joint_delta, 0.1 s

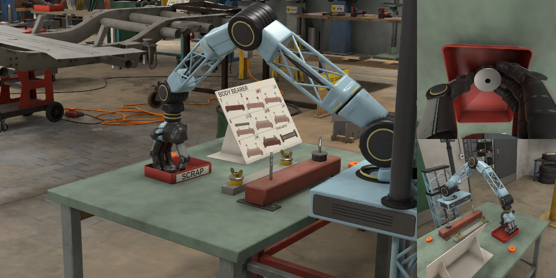R joints -14 49 -24 83 24 51 -8, 845 -13 31, 3 0 -100, 99 -15 3, 47, tips 0 -35 176, 30 28 177, 0 36 179, -30 29 177. Torso joints 439. Base. Camera -618 1790 727, 57 -79 -25, -81 -59 0

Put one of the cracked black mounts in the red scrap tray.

R501502502501501495499499t500499500i500500500m500501500r500501500 B500500500
